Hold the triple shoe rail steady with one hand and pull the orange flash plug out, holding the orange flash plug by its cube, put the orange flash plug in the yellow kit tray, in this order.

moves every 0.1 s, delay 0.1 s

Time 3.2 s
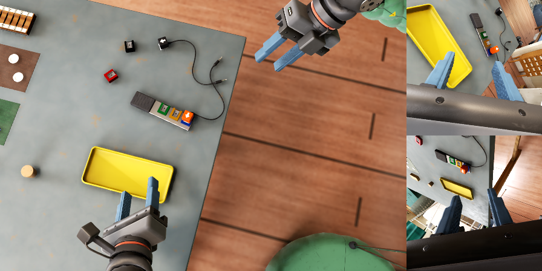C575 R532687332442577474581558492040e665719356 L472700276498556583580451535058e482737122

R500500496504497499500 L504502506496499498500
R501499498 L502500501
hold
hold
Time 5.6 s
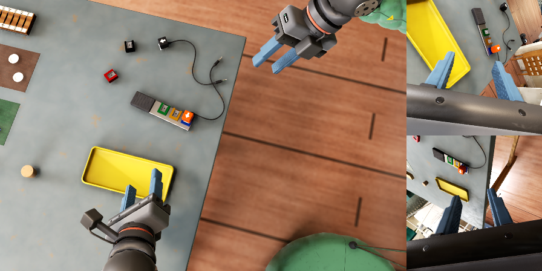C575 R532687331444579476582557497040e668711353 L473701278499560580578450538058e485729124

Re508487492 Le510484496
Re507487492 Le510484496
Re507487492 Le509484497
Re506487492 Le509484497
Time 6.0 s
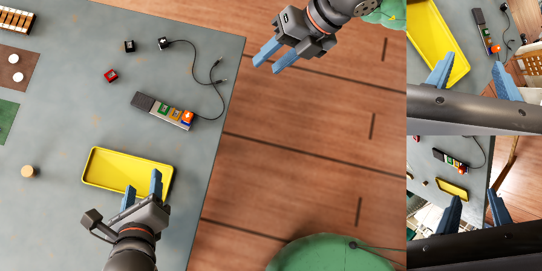C575 R532687331444579475582557497040e672705350 L473701278499560580578450538058e489722121

Re506487492 Le509484498
Re506486493 Le508484498
Re506486493 Le508483498
Re505486493 Le508484499
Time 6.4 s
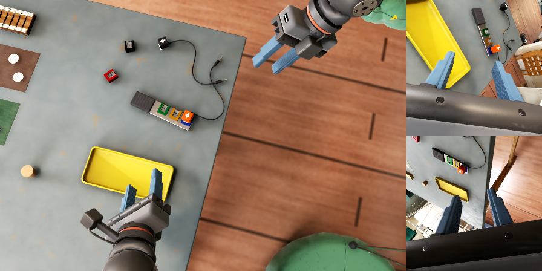C575 R532687331444579475582557497040e675699347 L473702278499560580578450538058e494715118

Re504486492 L500498499500500500500e507484499
Re503488493 L501498499e506486500
R501498499e502490495 Le505488501
Re502491496 Le503490502
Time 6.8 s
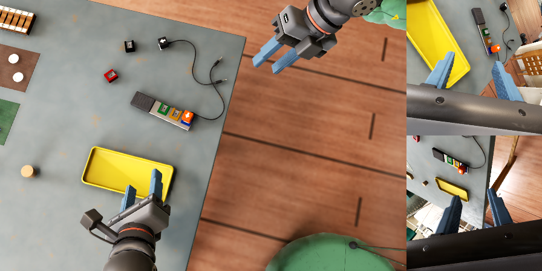C575 R532687331444579475582557497040e678693344 L473701278499560580578450538058e497708116

Re501493497 Le502492502
R501498500e500494497 Le502494502
Re499496498
hold
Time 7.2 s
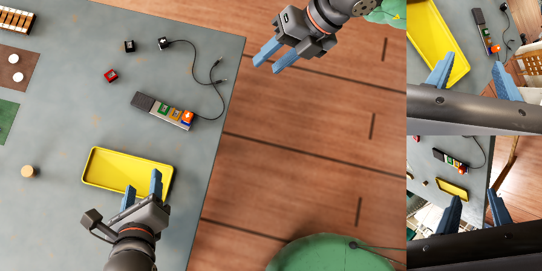C575 R532687331444579476582557497040e680689342 L473701278499560580578450538058e499703115

hold
hold
hold
R499499498502498500500 L500497502498500499500
R497501496505495500500 L499497506496500497500
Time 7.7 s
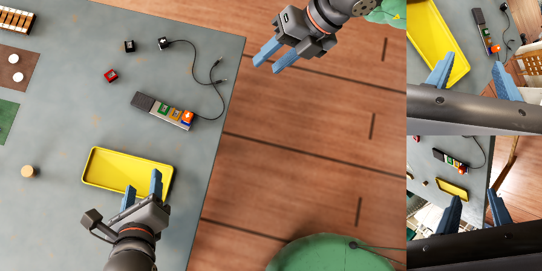C575 R532687331444579476582557498040e680689342 L473702278499560580578450538058e500703115

R494504493510491499500 L497499513492500494500
R491507491514487498500 L495499521487499492500e478504547
R488509489517484497500 L494499529482497492500e479508566
R487510488519483497500 L494500535480496492500e477506576
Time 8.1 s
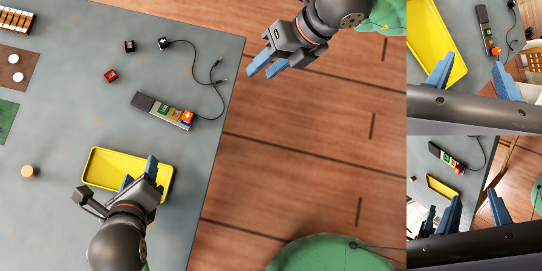C575 R528690328449584481582554520040e675687344 L471702285504571570572449547058e493704127

R486510486522481497500 L496503542478494494500e475500584
R485510485523480497500 L497505547476491498500e477495590
R485510486522480497500 L499508547478488503500
R485510485523479497500 L501511548480486507500
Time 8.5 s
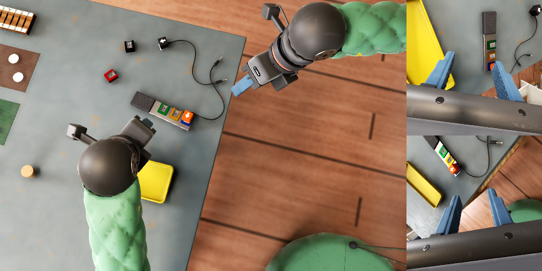C575 R521696323457590496573538557040e664684349 L468704304504590544562464569058e484704160

R485509486522480498500 L502512543483487510500e486483568
R486508487520482498500 L502511536486488511500e478474554
R488506489517485498500 L500510526490489511500e477473539
R490504490514488498500 L500508519494491509500e482477530
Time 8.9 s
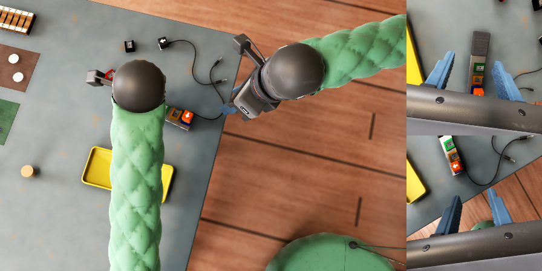C575 R514700317459590512553513584040e653680352 L468710322484597520551490586058e477697189

R493503493509492498500 L500505512496494507500e488482522
R496501495505495499500 L501503507498497504500e492487515
R499500498503497500500 L501501503499499502500e496493509
R500499499 Le499498505
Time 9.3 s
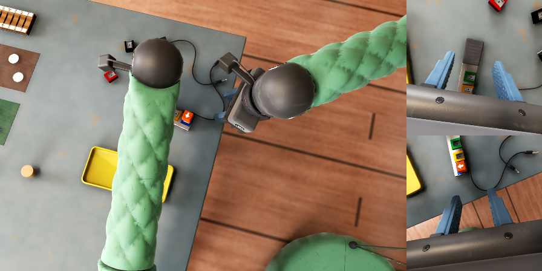C575 R512702315459589519543501590040e647678353 L468713327474596513544500590058e471689197

L501498499
hold
hold
R497501499 L500502500e498497503
R493504499500500501500 L498506500e495494503
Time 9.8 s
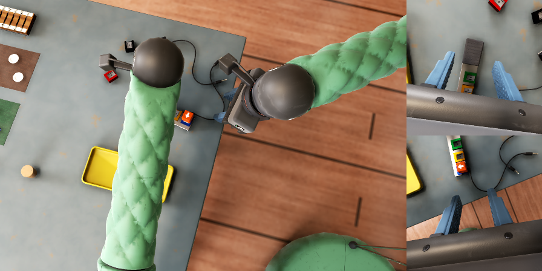C575 R511702315459589519543500590040e647678354 L468713327474596513544500590058e470689198

R484510499501500502500 L496513501e491490502
R477516500502500503500 L494520502e489488502
R474517500502500503500 L493523502500499500500e489487503
R477514500501500503500 L494520502e494492503
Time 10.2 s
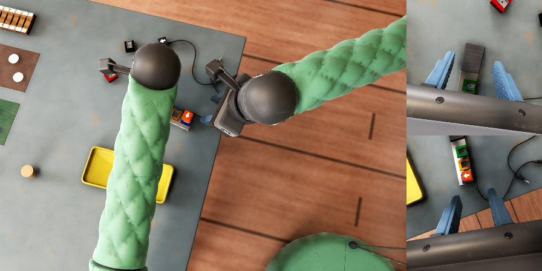C575 R503708315456587521543500590040e643681351 L466721328474596512544501590058e467685197

R484509499501500503500 L496514501e499498504
R490505499 L499509501
L500503500
R500499500
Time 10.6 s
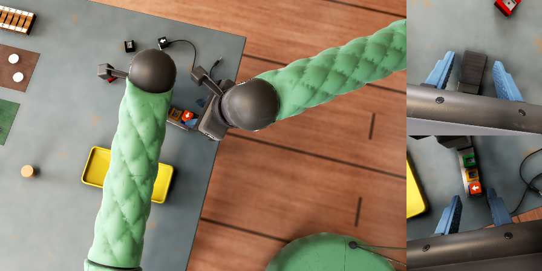C575 R497712315454586522543501590040e638683349 L464727329474596512543500590058e465683197

hold
hold
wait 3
L502498500
hold
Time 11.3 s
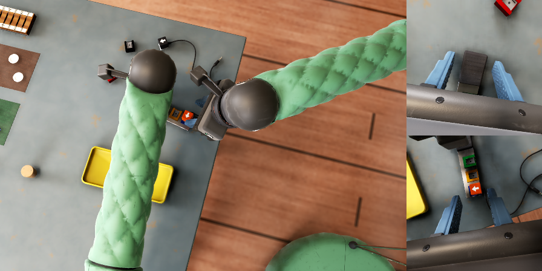C575 R497712315453586521543501590040e638683349 L464727329474596512543500590058e465683197

L501498500
R500499499
hold
L501499499500500500460
L501499499500500500460
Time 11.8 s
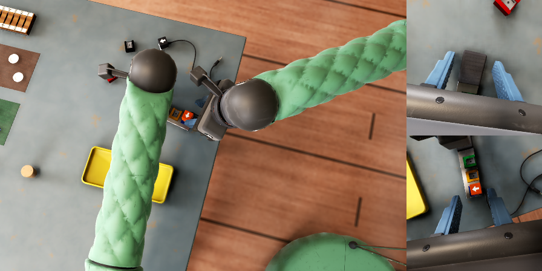C575 R496712315453586521543501590040e638683349 L464727329474596512543500590058e465683197

L500499499500500500460
L500499499501500500490
L501499499501500500490
L501499499500500500490
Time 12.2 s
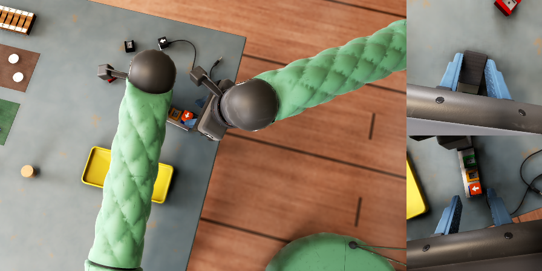C575 R496712315453586521543501590040e638683349 L464727329474596513543500590035e465684197

hold
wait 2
R499504501
R496510502
R492517503
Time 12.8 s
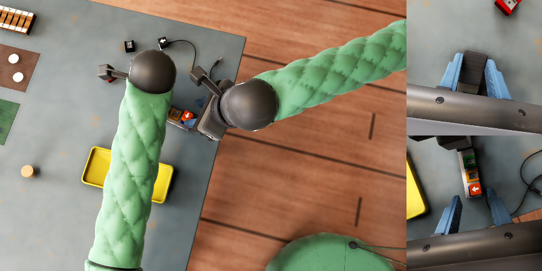C575 R496713316453586521543501590040e638683349 L464727329474596513543500590034e465684197

R489521504501501500500e492508491
R491517503
R495511502
R499504501
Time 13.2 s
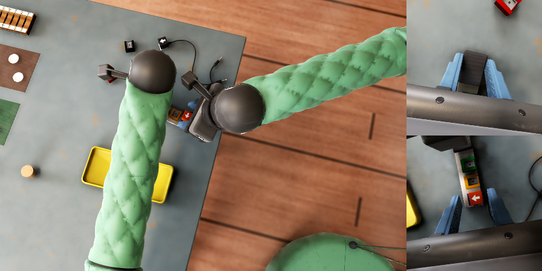C575 R492721317454586522544500590040e636686346 L464727329474596512543500590034e465683197

hold
hold
hold
hold
R500499500500500501460
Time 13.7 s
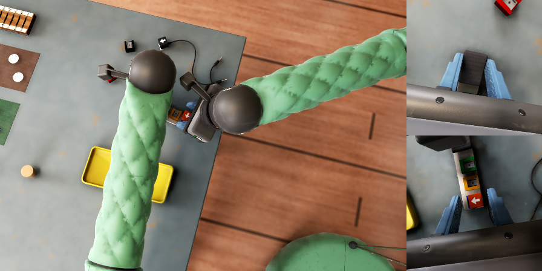C575 R492723318454586523544500590040e636686346 L464727329474596513543500590034e465683197

R501500501
hold
hold
R502498503
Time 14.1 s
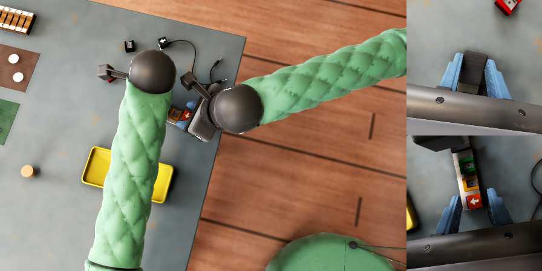C575 R492723318453585522544500590039e636686346 L464727329474596513543500590034e465683197

R504498506
R506498510
R507498513
R509498514
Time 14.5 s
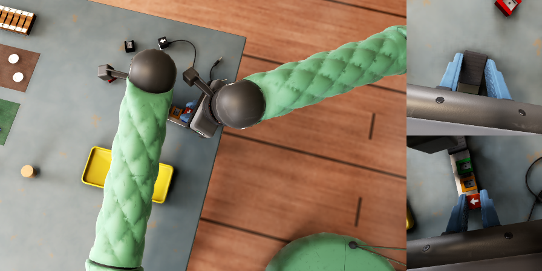C575 R493723321453585522544501590019e638685347 L464727329474596513541499591035e465684197

R509496511
R509490505500500500500
R510484499e503497503
R508485496e501499501
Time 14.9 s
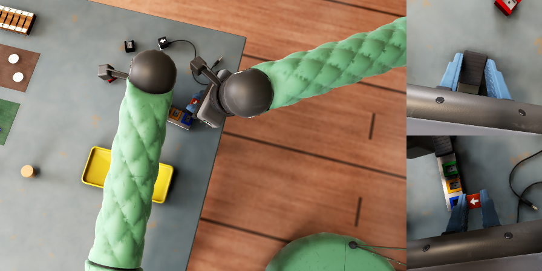C575 R496720325453585522544501590019e642683349 L464727329474596513543500590035e465683197

R506490497
hold
R501497499
hold
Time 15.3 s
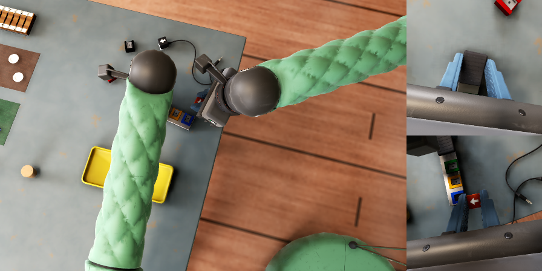C575 R498717324453586522544501590019e643683350 L464727329474596513543500590035e465683197

hold
L501499499500500500520
hold
hold
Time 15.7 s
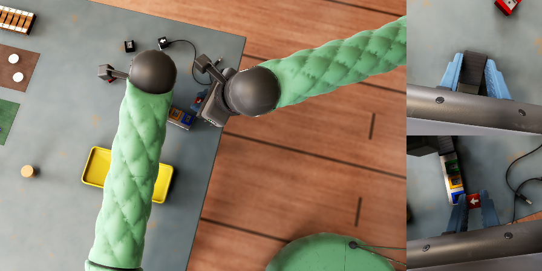C575 R498717324453586522544501590019e643683350 L464728329474596513543500590045e465683197

hold
hold
R499498495
R497497490500499500500 L500497500
R492496480 L498493501
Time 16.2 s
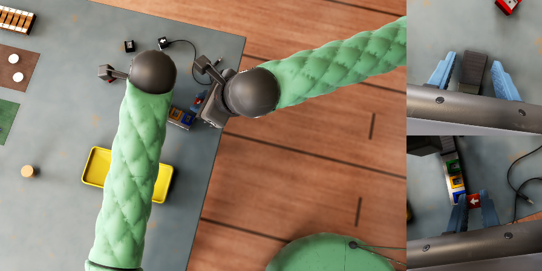C575 R498717323453586522544501590019e643683350 L464728329474596512543500590055e465684197

R487496472500498500500 L495488503501500499500
R483496466500498500500e471508488 L491483507502498495500
R479496463500497500500e467509485 L487478511505496489500
R477496463500497500500e465508484 L486478514508493482500
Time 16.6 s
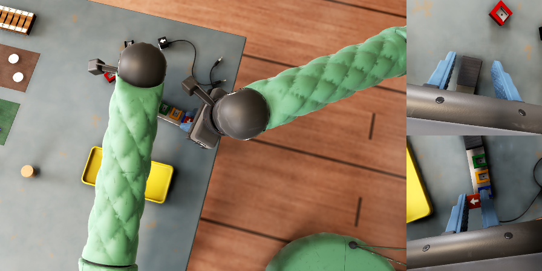C575 R491716310453586521541501591019e635685347 L461722332479597514541496591055e464682198

R475496464500497500500e464506484 L486479516509491478500
R473498465500497500500e463505483 L488480517510491477500
R473499468500498500500e464503483 L490482515509492479500
R472499469500498500500e464503482 L492485512508493482500
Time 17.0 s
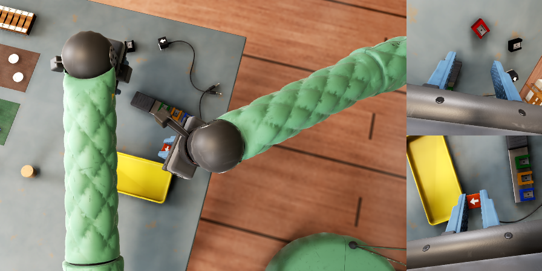C575 R480715295452586519537500593019e620688339 L455714338507596527524472593055e465683200

R472501470500497501500e466502482 L494487510506494486500
R478507477e474503484 L496491507504496491500
R485512485500499500500e483504487 L498493505503498495500
R493513492500499500500e492504491
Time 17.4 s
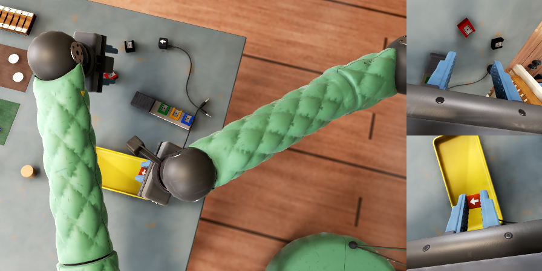C575 R469718284452586517534500594019e607689332 L452710342523591535511461592055e467684202

R499512497 L502497501
R502509499 L502497500500500500500
R502506500
R501502500
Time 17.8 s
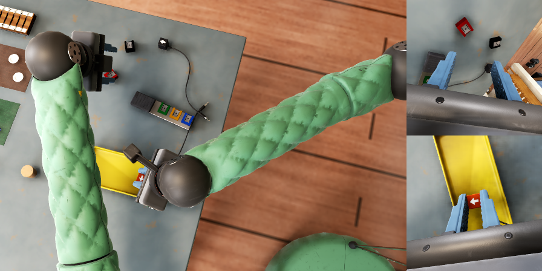C575 R467723282451586517534500594019e606691330 L452709343524590536510461591055e467684202

hold
hold
hold
hold
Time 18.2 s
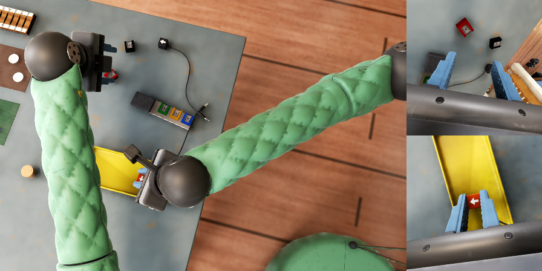C575 R467724283451586517534500594019e606691329 L452709343524590536510461591055e467684202

hold
R502498501 L502498500
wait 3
R501499499500500500515
hold
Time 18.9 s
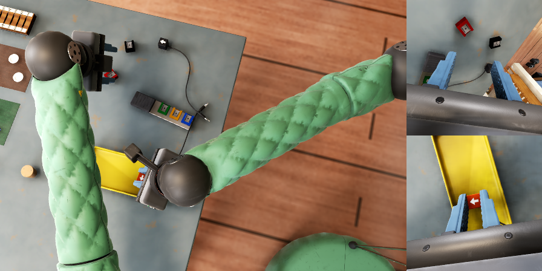C575 R467724283451586517534500594019e606691330 L452709343524590536510461591055e467684202

R502499500
R502498500 L502498500
R503493500
R504486499
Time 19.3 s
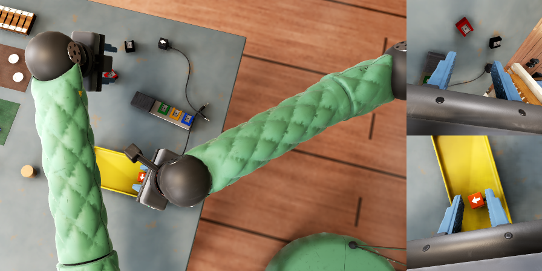C575 R468724283452586517534500594034e606691330 L452709343524590536510461591055e467684202

R509476501500501500500e500496505
R516470506500502499500e504495508
R529478521498506497500e516495513
R539491535497510495500e529497517
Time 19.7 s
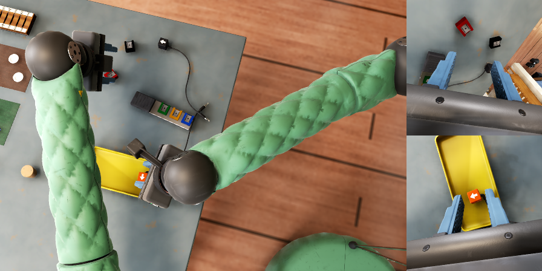C575 R471715284452586518535500594034e607689332 L452709343524590536510461591055e467684202

R544501543496511494500e535499517
R545503544496512494500e537499515
R543504542497512494500e535498514
R537503537498510494500e530497512
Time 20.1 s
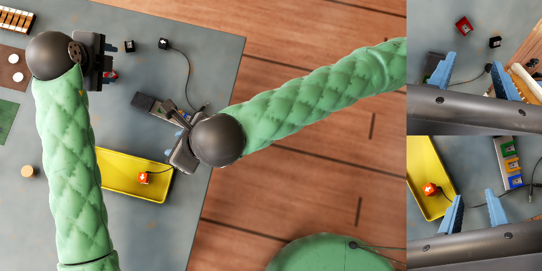C575 R489714301462590520550502587034e623689340 L452709343524590536510461591055e467684202

R530503529498508495500e523497509
R525502524498507496500e519497507
R516501516499504498500
R510500510500503499500
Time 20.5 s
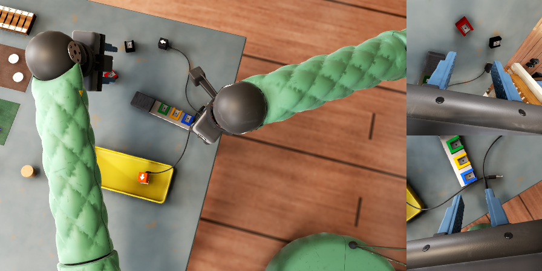C575 R502715314471594521560501580034e634688344 L452709343524590536510461591055e467684202

R505499503
hold
hold
R501499500
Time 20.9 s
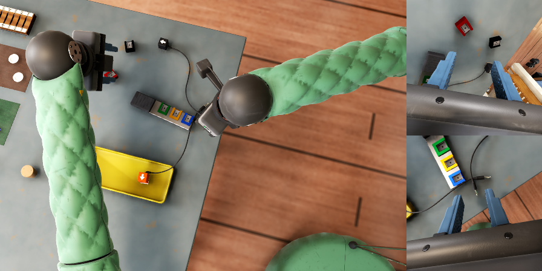C575 R504716317473594521562500578034e637687345 L452709343524590536510461591055e467684202

hold
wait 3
R500503500499499499486
R499508500498498497500
R498514501497497496500
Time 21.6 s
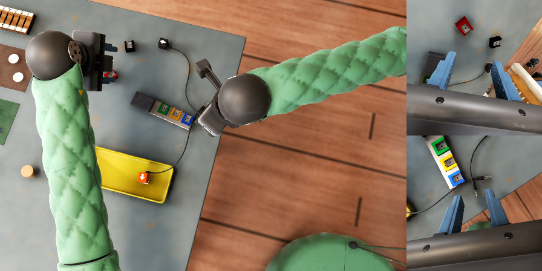C575 R504717317474594520562500579030e637687345 L452709343524590536510461591055e467684202

R498518501496497496500
R498519501497498497500e494505494
R497516501
R498510501500499499500
